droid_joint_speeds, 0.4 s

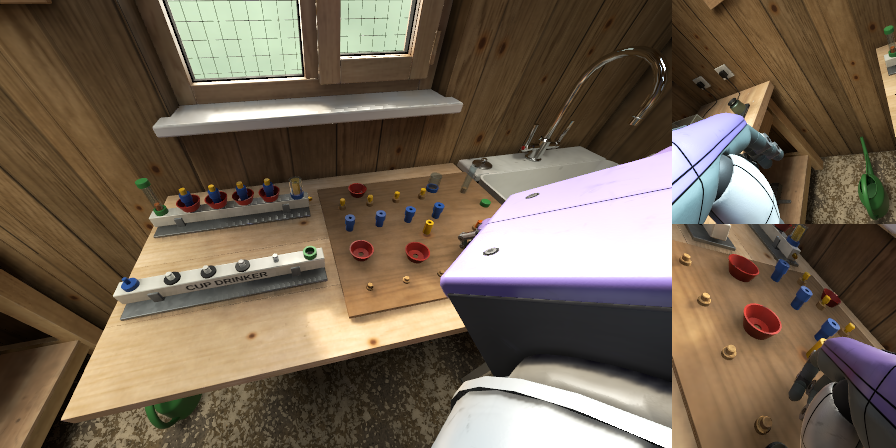R joints 68 128 -107 113 25 20 53, 160 -532 31, 0 0 -100, 100 6 0, 27, tips 16 18 106, 16 77 108, 6 43 74, -10 40 66. L joints 128 89 -63 121 91 -92 32, 399 361 341, 0 0 -100, -100 0 0, 96, tips 15 12 123, 21 -106 124, 4 -106 125, -13 -107 122. Torso joints 429. Base. Head -44 44. Camera 146 -57 475, 52 -50 -70, -69 -72 0

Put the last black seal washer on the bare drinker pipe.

[0.11, -0.07, -0.19, -0.19, -0.01, 0.13, -0.10, 0.71, 0.000, 0.000, 0.000, 0.000, 0.000, 0.000, 0.000, 0.000, 0.000, 0.000, 0.000, 0.000, 0.00, 0.00, 0.00, 0.00, 0.00, 0.00, 0.00, 0.00, 0.000, 0.000, 0.000, 0.000, 0.000, 0.000, 0.000, 0.000, 0.000, 0.000, 0.000, 0.000, 0.000, 0.000, 0.000, 0.000, 0.00, 0.00]
